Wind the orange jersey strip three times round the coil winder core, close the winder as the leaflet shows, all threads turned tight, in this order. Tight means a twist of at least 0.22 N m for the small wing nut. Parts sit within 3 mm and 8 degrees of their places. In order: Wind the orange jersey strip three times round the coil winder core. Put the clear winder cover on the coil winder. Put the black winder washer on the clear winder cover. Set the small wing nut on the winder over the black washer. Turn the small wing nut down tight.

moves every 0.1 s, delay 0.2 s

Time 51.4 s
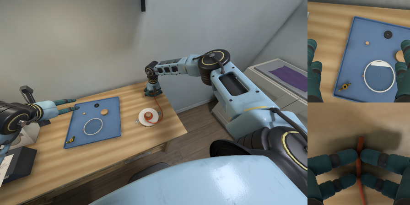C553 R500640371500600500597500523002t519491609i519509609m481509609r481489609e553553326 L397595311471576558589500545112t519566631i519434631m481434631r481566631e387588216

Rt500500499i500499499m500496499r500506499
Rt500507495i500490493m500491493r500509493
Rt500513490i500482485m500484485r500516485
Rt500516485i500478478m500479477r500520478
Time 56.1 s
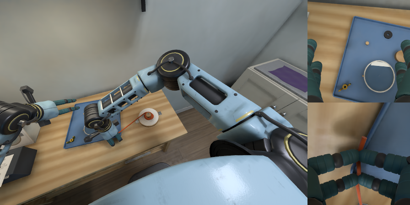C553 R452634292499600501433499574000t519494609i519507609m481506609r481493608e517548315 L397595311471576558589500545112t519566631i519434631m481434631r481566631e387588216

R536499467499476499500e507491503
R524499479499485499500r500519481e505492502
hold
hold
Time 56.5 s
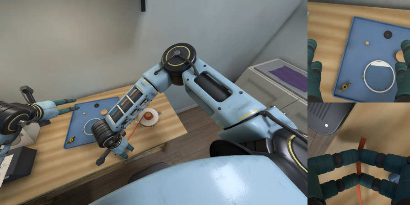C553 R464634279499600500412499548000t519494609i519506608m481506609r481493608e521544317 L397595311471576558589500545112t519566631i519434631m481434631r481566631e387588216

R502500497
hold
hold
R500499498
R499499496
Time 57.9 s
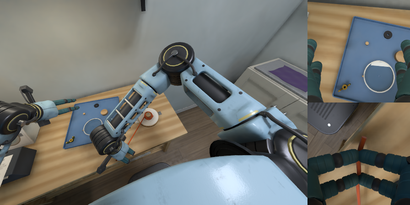C553 R465634274500600500410500544000t519494609i519506608m481506609r481493608e518543315 L397595311471576558589500545112t519566631i519434631m481434631r481566631e387588216

R495499488
R494498487
R500499498500500500500
hold
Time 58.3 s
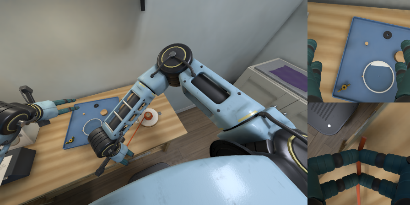C553 R464634272500600500410500544000t519494609i519506608m481506609r481493608e517544313 L397595310471576557589500545112t519566631i519434631m481434631r481566631e387588215

R501499499
hold
hold
hold
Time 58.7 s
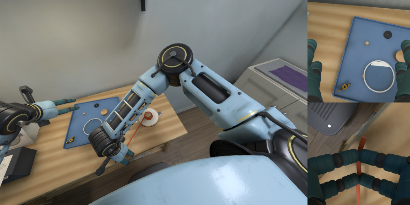C553 R464634273500600499410500544000t519494609i519506608m481506609r481493608e518544315 L397595310471576558589500545112t519566631i519434631m481434631r481566631e387588216

R501500502
R504502506501499501500
R507505512501497500500
R510508518501496500500
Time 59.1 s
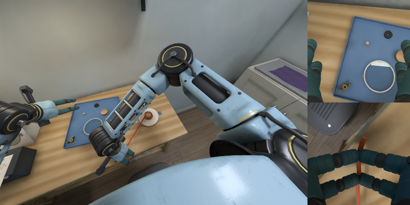C553 R464634273500600499410500544000t519494609i519506608m481506609r481493608e518544315 L397595311471576558589500545112t519566631i519434631m481434631r481566631e387588216

R512509522500495500500
R512510522500494500500
R511508519500495500500
R509507514501496500500
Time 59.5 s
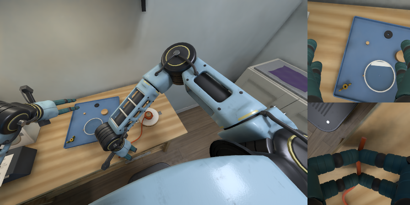C553 R467636278500600500408500540000t519494609i519506608m481506609r481493608e522544317 L397595311471576558589500545112t519566631i519434631m481434631r481566631e388588217

R506504509501497500500
hold
hold
hold
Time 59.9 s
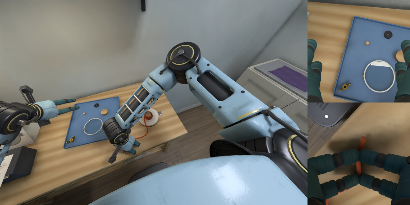C553 R469639284500600500406500535000t519494609i519506608m481506609r481493608e525545319 L397595311471576558589500545112t519566631i519434631m481434631r481566631e387588216

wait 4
R502499500
hold
hold
hold
R501500500
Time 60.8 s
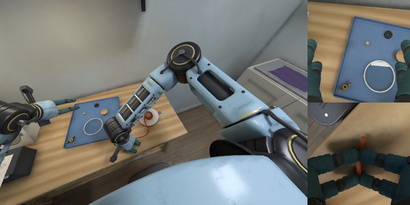C553 R470639284500600501406500534000t519494609i519506608m481506609r481493608e525545319 L397595311471576558589500545112t519566631i519434631m481434631r481566631e387588216

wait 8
Rt500514487i500481481m500481480r500519482 L506505500498505500500t500494500i500506500m500506500r500494500
R501499499t500506498i500488494m500489493r500511494 L512512500495511500500t500488500i500512500m500512500r500488500
R501496499t500488510i500510510m500511510r500490510 L520521501492519499500t500488500i500512500m500512500r500488500
R501491499t500471514i500530516m500532516r500470516 L526528502490525498500t500496500i500502500m500502500r500498500
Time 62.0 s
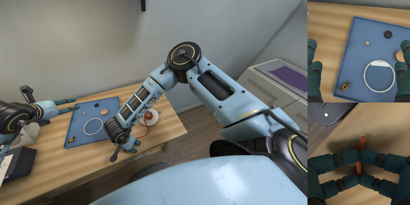C553 R470639285500600501406500534000t519494609i519506608m481506609r481493608e525545319 L397595311472577558590500544112t519564631i519435631m481435631r481565631e387588216

R501486500t500466513i500532513m500535514r500469513 L530533502489532497500t500491501i500514502m500514502r500486502
R502482501t500473507i500527508r500473508 L532536503490535497500t500497500i500504500m500504500r500496500
R506475504t500485503m500515502r500486503 L531537503493529497500t500489501i500517501m500517501r500483501
R510467509t500496500i500506501m500505500 L530536502496519498500t500501499i500498498m500498498r500502498e509513501
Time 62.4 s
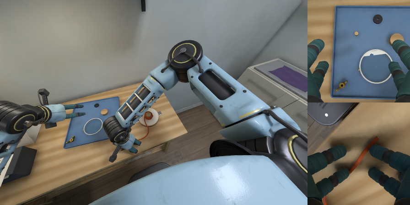C553 R470636284500600501406500534041t519470623i519527623m481528624r481472623e526543319 L404603312487583555598502521091t519553632i519446632m481446632r481554632e387588216

R518457518t500501500 L526532501t500491500i500512500m500512500r500488500
R525452525500502500500 L522525500t500505499i500493499m500493499r500507499
R531460531503512501500 L514516500
R535472535508523502500
